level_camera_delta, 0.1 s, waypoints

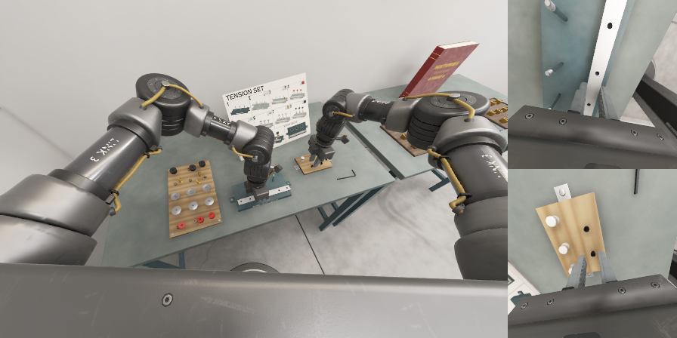R 270 597 471, 0 100 0, 30 0 -95, 23. L 12 610 304, 0 100 0, 31 0 -95, 21. Base. Camera 646, 0 81 59, 100 0 0

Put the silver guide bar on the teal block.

R498516498501499500500 L499502496501501497479 B500500500
